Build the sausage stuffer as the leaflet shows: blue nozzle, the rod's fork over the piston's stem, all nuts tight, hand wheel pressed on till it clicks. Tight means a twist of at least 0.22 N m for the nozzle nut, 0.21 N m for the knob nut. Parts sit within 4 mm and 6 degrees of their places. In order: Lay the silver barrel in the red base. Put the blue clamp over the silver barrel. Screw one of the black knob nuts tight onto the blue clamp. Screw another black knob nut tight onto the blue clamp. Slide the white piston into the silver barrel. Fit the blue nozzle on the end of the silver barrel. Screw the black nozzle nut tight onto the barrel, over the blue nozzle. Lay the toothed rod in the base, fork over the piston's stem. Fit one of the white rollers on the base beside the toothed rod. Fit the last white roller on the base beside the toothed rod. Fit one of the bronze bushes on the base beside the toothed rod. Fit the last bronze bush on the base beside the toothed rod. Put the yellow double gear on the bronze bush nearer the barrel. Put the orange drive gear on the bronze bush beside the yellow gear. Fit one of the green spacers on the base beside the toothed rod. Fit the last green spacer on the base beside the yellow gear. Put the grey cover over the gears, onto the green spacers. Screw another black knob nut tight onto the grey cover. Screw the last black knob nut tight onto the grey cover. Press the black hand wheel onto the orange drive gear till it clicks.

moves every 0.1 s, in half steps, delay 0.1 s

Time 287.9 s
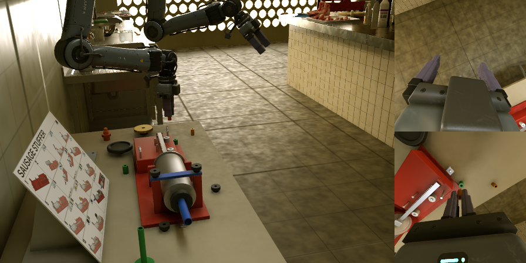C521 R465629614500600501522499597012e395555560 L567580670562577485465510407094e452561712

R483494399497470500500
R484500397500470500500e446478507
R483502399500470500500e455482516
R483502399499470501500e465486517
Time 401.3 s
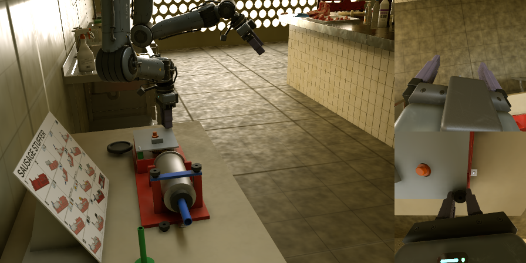C521 R465637607500600500492500600028e440559524 L563580669564577502491510401094e440561679

R500496500499606499500
R500496500499606499500
R500496500500606500500
R500496500500606500500
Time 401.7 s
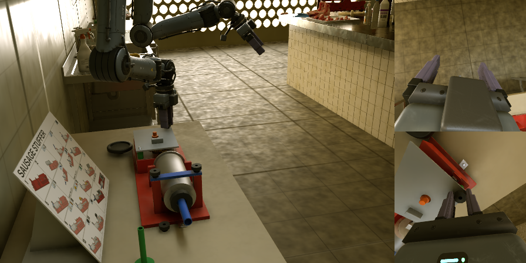C521 R465638607500600500567500575028e435560526 L563580669564577502491510401094e440561679

R500496500500606500500e484502517
R500496500500606500500
R500496500500606500500
R500496500499606499511
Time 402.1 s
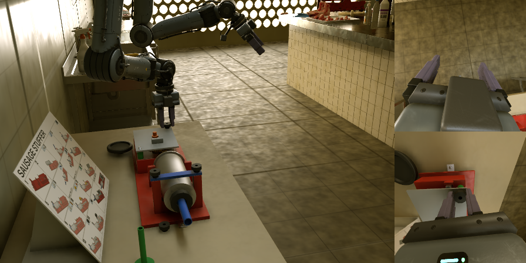C521 R465638608500600500600500503028e430560531 L563580669564577502491510401094e440561679

R499496499500606500500
R499496499500600500500e466494539
R499496499500562500500
R499496499500520500500
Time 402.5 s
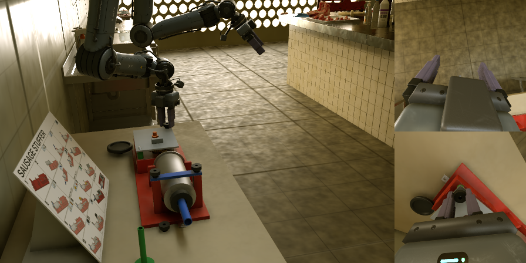C521 R465638607500600500580500440028e423559539 L563580669564577502491510401094e440561679

hold
hold
hold
hold
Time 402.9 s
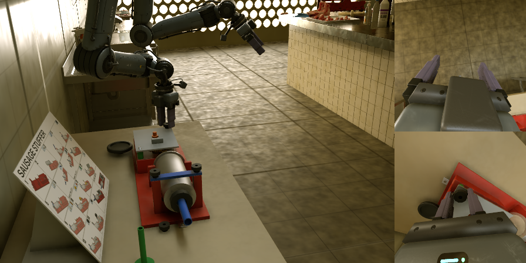C521 R465637607500600500579500439039e423559539 L563580668564577502491510401094e440561679

hold
hold
hold
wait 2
R500500503
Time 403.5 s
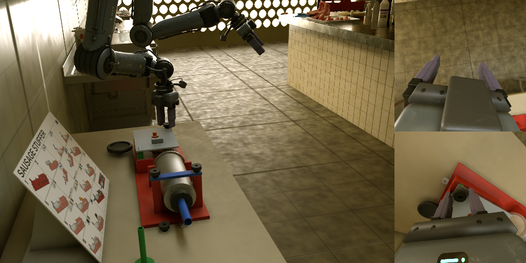C521 R465637607500600500580500440039e423559539 L563580668564577502491510401094e440561679

hold
hold
hold
R501502499
R501504499500494500500
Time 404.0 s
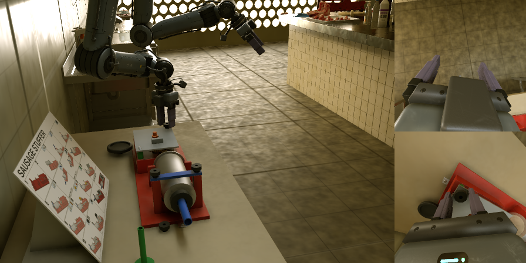C521 R465637607500600500580500440039e423559539 L563580668564577502491510401094e440561679

R501502499500456500500
R501500499500414500500
R501500499500398500500
R500500500500394503500
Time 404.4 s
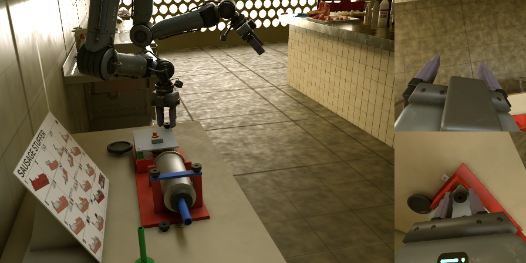C521 R465638607500600499598499479039e429560533 L563580668564577502491510401094e440561679

R499498501500394503500
R500498500501396501500
R499500499501396501500
R500500500501396501500
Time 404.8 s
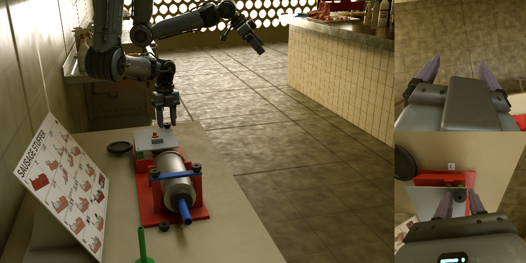C521 R465638607500600499576501565039e434560527 L563580668564577502491510401094e440561679

R501500501501394501500
R501500501501396501500
R499500499501396501500
R499500499500394500500e528500491
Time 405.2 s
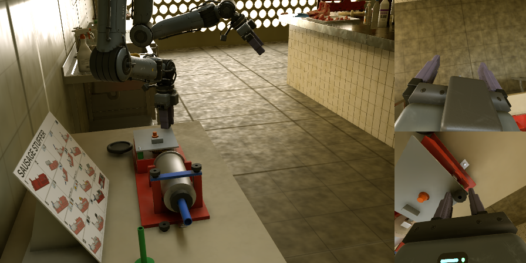C521 R465638607500600500515500599039e439559524 L563580668564577502491510401094e440561679

R500500500500394500500
R501500501500396503500
R499500501500396503500
R499500501501396501500
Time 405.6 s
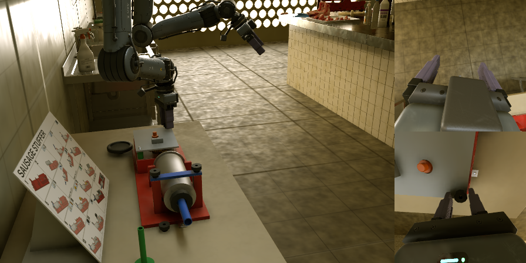C521 R465638607500600500431500572039e445560523 L563580668564577502491510401094e440561679

R501500501500396500500e540502507
R501500501500396500500
R501500501500394503500
R499500499499394501500
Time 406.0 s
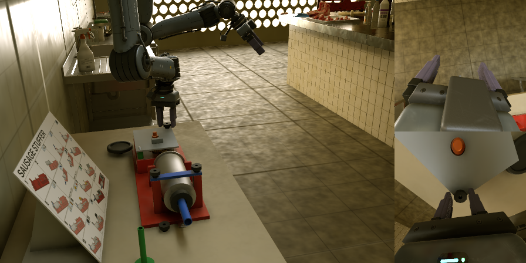C521 R466638607500600500400500510039e454560525 L563580668564577502491510401094e440561679

R499500501500396500500e561496517
R501500501500396500500
R500500500500396503500
R499500499500396503500
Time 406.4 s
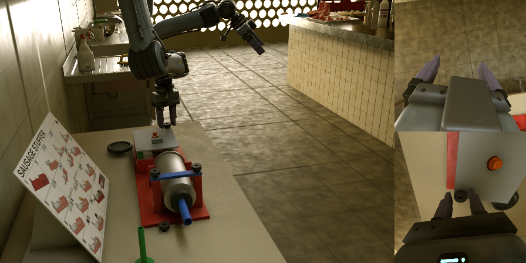C521 R465638607500600500432500427039e468558529 L563580668564577502491510401094e440561679

R500500500500396500500
R501500501500394500500
R500500500499394501500
R500500500499396501500
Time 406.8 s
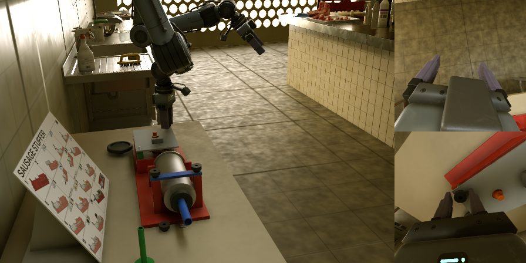C521 R465638607500600500506500400039e484553534 L563580668564577502491510401094e440561679

R500500500500396500500
R500500500501396501500
R500500500500396503500
R500500500499394501476
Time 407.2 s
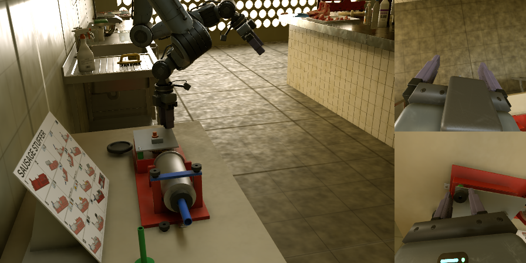C521 R465638607500600500576500435039e497546542 L563580668564577502491510401094e440561679

R500500500500394500500
R500498500501402501500
R500498500501440501500
hold
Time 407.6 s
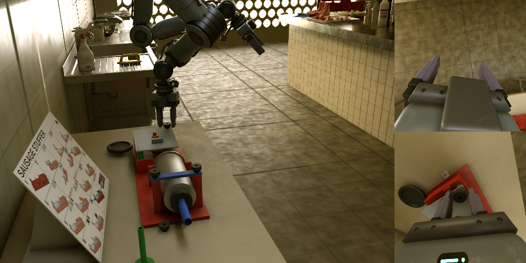C521 R465638607500600500600500494031e505538550 L563580668564577502491510401094e440561679

hold
hold
hold
hold
R501500501500546500500
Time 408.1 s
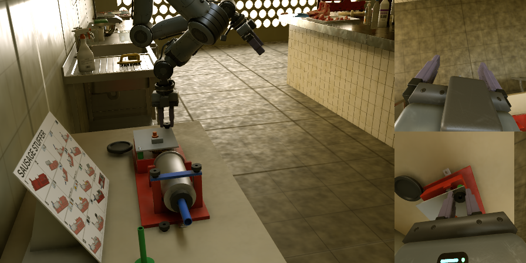C521 R465638607500600500600500497027e505538550 L563580668564577502491510401094e440561679

R501500501500590500500
R501500501500606500500
R501500501500606500500
R501500501500606500500
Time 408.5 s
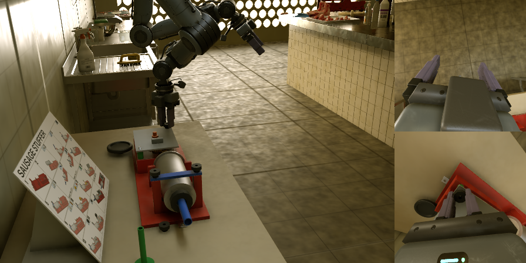C521 R465638607500600500572500430027e496546541 L562580668564577502491510401094e440561678

R501500501500606500500
R501500501500606500500
R501500501500606500500
R501500501500606500500
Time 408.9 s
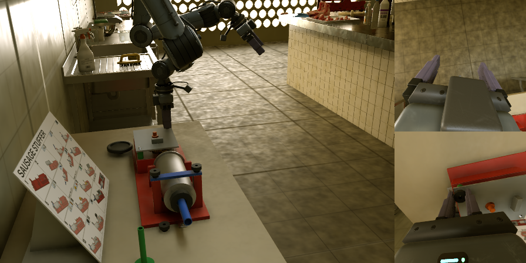C521 R465638607500600500488500401027e483553534 L562580668564577501491510401094e440561678

R501500501500606500500
R501500501500606500500
R501500501500606500500
R500500500500604500500
